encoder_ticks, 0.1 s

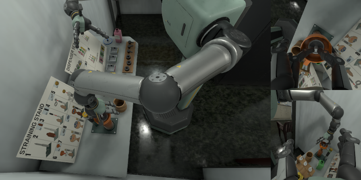R joints 54 52 -35 96 -66 53 118, 510 -121 1296, -18 98 -11, 92 21 33, 126, tips 0 -75 145, 23 74 147, 0 74 147, -23 74 147. L joints 107 21 -121 80 -69 20 -31, 606 162 1063, -2 2 -100, 100 1 -2, 5, tips 0 12 144, 23 -79 145, 0 -11 146, -23 -78 145. Torso joints 860. Base. Camera 500 471 1794, -13 -45 -88, -92 38 -6
2661,2639,1647,3144,1292,2648,3386,126,0,-75,145,23,74,147,0,74,147,-23,74,147,3270,2284,668,2964,1261,2279,1696,5,0,12,144,23,-79,145,0,-11,146,-23,-78,145,860,0,0,2048

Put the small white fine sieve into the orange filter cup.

2661,2639,1647,3144,1292,2648,3386,126,0,-75,145,23,74,147,0,74,147,-23,74,147,3265,2285,668,2964,1265,2274,1697,0,0,-4,136,23,-79,145,0,15,131,-23,-78,145,860,0,0,2048
